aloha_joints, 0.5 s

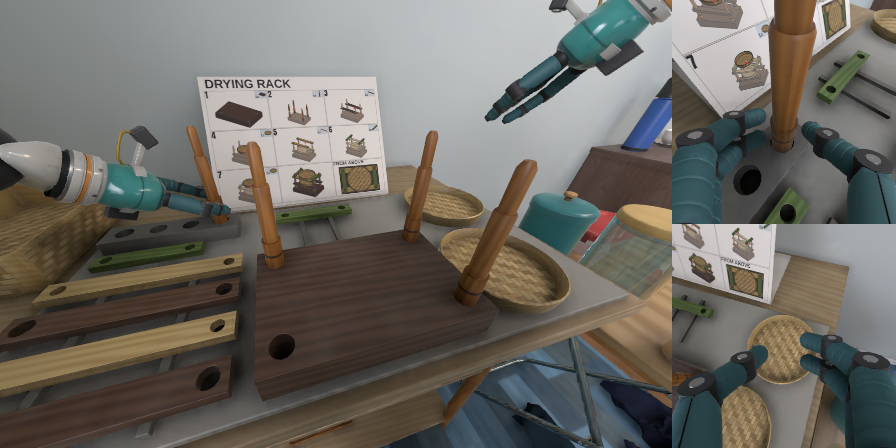R joints 27 79 -8 104 80 -63 94, 521 -406 217, 60 22 -77, 35 -94 0, 29, tips 0 -24 146, 12 23 147, -12 23 147. L joints 41 36 -30 87 -113 47 -113, 595 93 73, 51 -64 -57, -78 -63 0, 33, tips 0 25 146, 12 -25 147, -12 -24 146. Torso joints 487. Base. Head -16 33. Camera 194 -24 264, 81 -22 -55, -27 -96 0
[0.722, 0.630, -0.527, 1.512, -1.974, 0.818, -1.974, 0.26, 0.000, 0.025, 0.146, 0.012, -0.025, 0.147, -0.012, -0.024, 0.146, 0.468, 1.381, -0.144, 1.820, 1.405, -1.094, 1.642, 0.23, 0.000, -0.024, 0.146, 0.012, 0.023, 0.147, -0.012, 0.023, 0.147, 0.487, 0.000, 0.000, 0.000, -0.272, 0.579]

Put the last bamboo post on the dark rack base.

[0.723, 0.628, -0.528, 1.510, -1.977, 0.817, -1.972, 0.18, 0.000, 0.020, 0.146, 0.012, -0.020, 0.147, -0.012, -0.020, 0.146, 0.468, 1.381, -0.144, 1.820, 1.405, -1.094, 1.641, 0.24, 0.000, -0.024, 0.146, 0.012, 0.023, 0.147, -0.012, 0.023, 0.147, 0.487, 0.000, 0.000, 0.000, -0.272, 0.579]
